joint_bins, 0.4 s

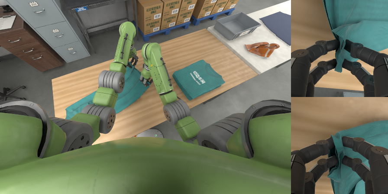R joints -23 -9 74 51 115 159 9, 469 -12 929, -4 6 -100, -60 80 8, 3, tips 18 -11 144, 18 9 144, -18 9 144, -18 -10 144. L joints -10 32 46 27 49 -137 8, 629 115 929, -4 6 -100, -60 80 7, 2, tips 18 11 144, 18 -7 143, -18 -8 143, -18 9 144. Torso joints 697. Base. Head 0 66. Camera 94 0 1520, 40 0 -91, 0 -100 0

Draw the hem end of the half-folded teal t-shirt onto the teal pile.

118 121 170 99 110 148 120 0 128 128 128 128 128 128 128 128 128 128 128 128 134 112 170 116 150 98 144 0 128 128 128 128 128 128 128 128 128 128 128 128 127 128 128 128 128 128
